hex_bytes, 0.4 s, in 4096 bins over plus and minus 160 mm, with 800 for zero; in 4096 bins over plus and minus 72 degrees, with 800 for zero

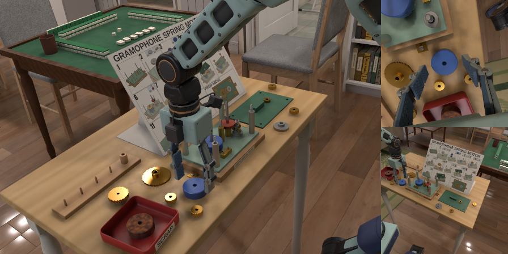R -47 566 690, 1 100 1, 79 0 -62, 75. Camera 611, -5 53 85, 100 10 0

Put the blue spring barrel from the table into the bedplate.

8017FA87280080080074F
